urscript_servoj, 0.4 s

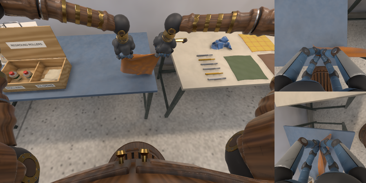R joints 48 97 -101 113 70 -68 -63, 735 -205 232, 39 -1 -92, -64 71 -27, 5, tips 0 -14 176, 11 1 176, 1 11 176, -12 -2 176. L joints 26 107 -110 106 -104 63 41, 737 32 232, 38 0 -92, 65 -71 27, 5, tips 0 11 177, 10 2 176, -1 -13 177, -13 2 176. Torso joints 364. Base. Camera 106 -6 792, 51 -3 -86, -7 -100 0
servoj([0.8447, 1.6943, -1.7681, 1.9794, 1.2141, -1.1902, -1.1064]) # right
rq_move(248) # right
set_thumb([0.000, -0.014, 0.176]) # right
set_index([0.011, 0.001, 0.176]) # right
set_middle([0.001, 0.011, 0.176]) # right
set_ring([-0.012, -0.002, 0.176]) # right
servoj([0.4452, 1.8591, -1.9267, 1.8553, -1.8090, 1.0936, 0.7129]) # left
rq_move(249) # left
set_thumb([0.000, 0.011, 0.177]) # left
set_index([0.010, 0.002, 0.176]) # left
set_middle([-0.001, -0.013, 0.177]) # left
set_ring([-0.013, 0.002, 0.176]) # left
set_torso([0.364])
set_base([0.000, 0.000, 0.0000])

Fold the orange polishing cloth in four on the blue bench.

servoj([0.8804, 1.6632, -1.8250, 2.0880, 1.0915, -1.1832, -1.0010]) # right
rq_move(255) # right
set_thumb([0.000, 0.000, 0.167]) # right
set_index([-0.012, 0.000, 0.160]) # right
set_middle([0.000, -0.012, 0.160]) # right
set_ring([0.012, 0.000, 0.160]) # right
servoj([0.4513, 1.8339, -1.9694, 1.9630, -1.9350, 1.0957, 0.8551]) # left
rq_move(255) # left
set_thumb([0.000, -0.006, 0.166]) # left
set_index([-0.013, 0.000, 0.160]) # left
set_middle([0.000, 0.012, 0.160]) # left
set_ring([0.012, 0.000, 0.160]) # left
set_torso([0.365])
set_base([0.000, 0.000, 0.0001])
